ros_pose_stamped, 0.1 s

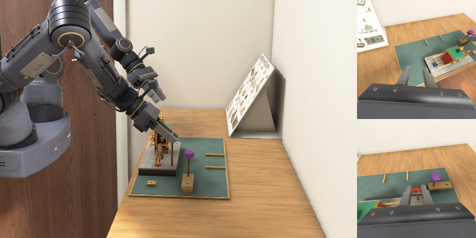R 533 -105 120, 77 -2 -64, -2 -100 0, 25. L 462 216 165, 63 -30 -71, -42 -91 0, 34. Base. Camera 627 -1510 550, -5 96 -26, 100 6 1
right_pose: {position: {x: 0.5330, y: -0.1054, z: 0.1195}, orientation: {x: 0.905, y: -0.010, z: 0.425, w: 0.004}}
right_gripper: {position: 0.0251}
left_pose: {position: {x: 0.4621, y: 0.2161, z: 0.1646}, orientation: {x: 0.904, y: -0.199, z: 0.370, w: 0.084}}
left_gripper: {position: 0.0342}
base: {forward: 0.0000, left: 0.0000, turn_left: 0.000}

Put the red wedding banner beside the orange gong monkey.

right_pose: {position: {x: 0.5328, y: -0.1046, z: 0.1158}, orientation: {x: 0.905, y: -0.010, z: 0.425, w: 0.004}}
right_gripper: {position: 0.0205}
left_pose: {position: {x: 0.4622, y: 0.2161, z: 0.1646}, orientation: {x: 0.904, y: -0.199, z: 0.370, w: 0.084}}
base: {forward: 0.0000, left: -0.0001, turn_left: 0.000}
